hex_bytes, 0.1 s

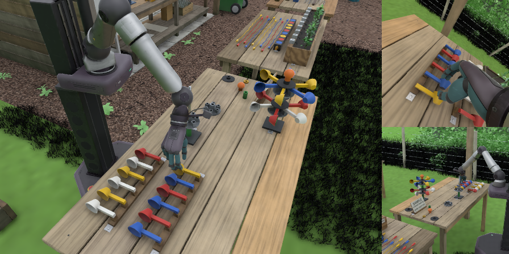R -20 718 619, 14 99 -6, -40 0 -92, 36, tips 15 20 125, 24 70 126, 7 73 126, -10 40 66, -21 39 60. Base. Camera 827, 1 66 75, 100 -2 0

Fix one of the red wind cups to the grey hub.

83C8DB85E7F07CF819B1F8017D68018008008008077CF801800800800800800800800800800
